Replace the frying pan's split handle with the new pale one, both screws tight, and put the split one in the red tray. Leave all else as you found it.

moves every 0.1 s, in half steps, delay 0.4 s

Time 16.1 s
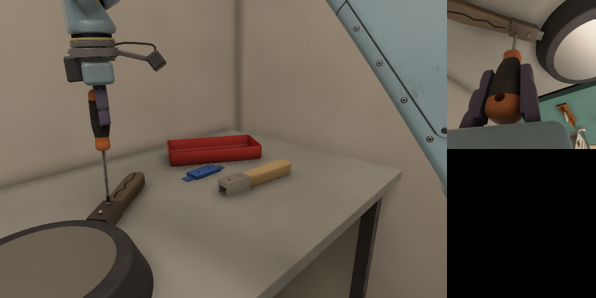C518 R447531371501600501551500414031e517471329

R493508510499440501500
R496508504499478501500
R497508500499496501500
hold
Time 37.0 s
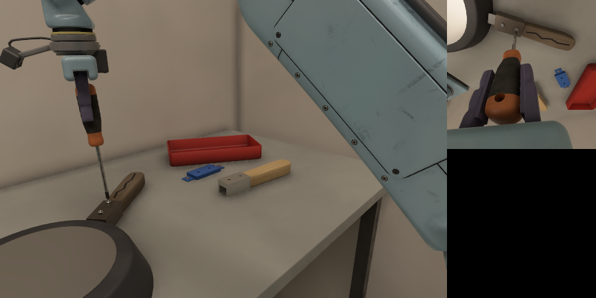C518 R438528375500600500465500594031e499478320

R500514500500492500500
R496508493500448500500
R490506488500408500500
R490506485499390499500
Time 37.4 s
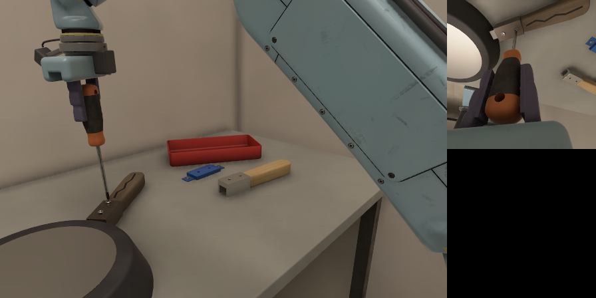C518 R440529377500600500516500599031e499478319

R491506483499388499500
R495506482499384499500
R501506482499386499500
R505506483499386499500
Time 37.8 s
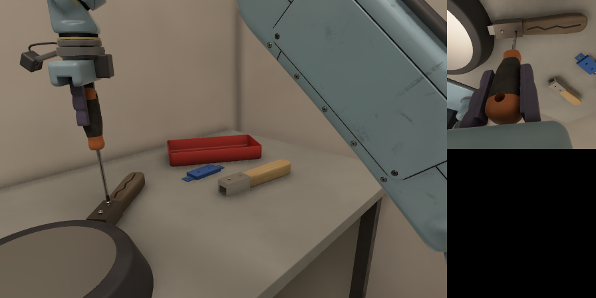C518 R439530375500600501481499598031e500478320

R508506483500384497500
R512506484501384499500
R514506488501386499500
R515506492500388497500
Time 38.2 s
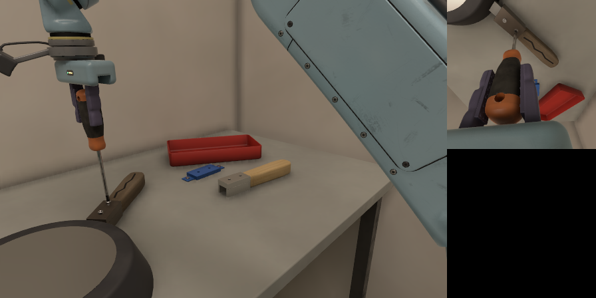C518 R438530372500600500415499553031e503476322

R517506497500386497500
R520506499501390499500
R519506504500390500500
R516506507501392499500
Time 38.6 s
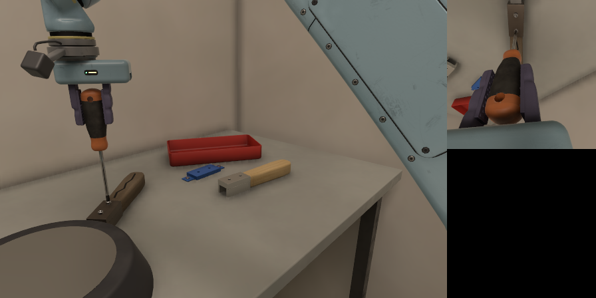C518 R440530368499600500404500472031e508473323

R514506511501394499500
R513506512500394500500
R510506515500394500500e521504528
R508506515500396500500
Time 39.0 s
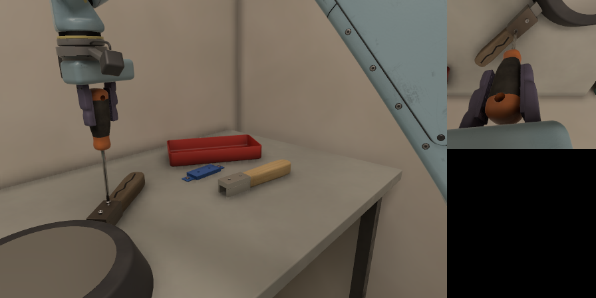C518 R444530368500600500455500410031e514471325

R506506517500398500500
R501506517500398500500
R498506517500400500500
R495506517500400500500
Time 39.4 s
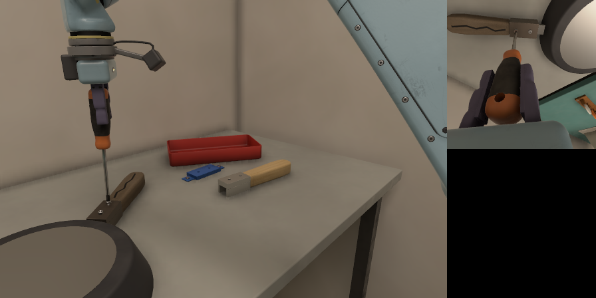C518 R447530370500600500531500405031e518471329

R493506516499402499500
R495506511499432499500
R497506506499470501500
hold
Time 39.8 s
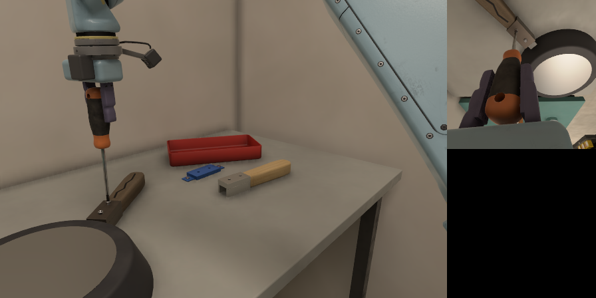C518 R448530373501600501587500451031e519473334

hold
R499496499500502500500
R500490497500512500500
R503488491500548500500
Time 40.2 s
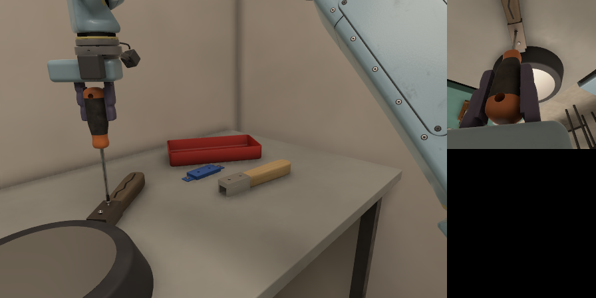C518 R447530376500600500600500497031e519475338

R507494487500582500500
R505500486500598500500
R504500484500598500500
R499498483501600501500
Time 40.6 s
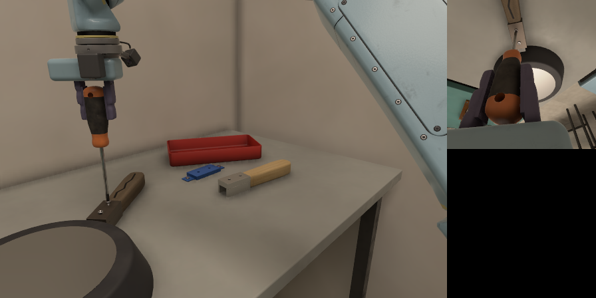C518 R447529376500600500600500494031e519475337

R495498485501600501500
R492500485500600500500
R491502486500600500500e488500486
R488500489500600500500e488500489
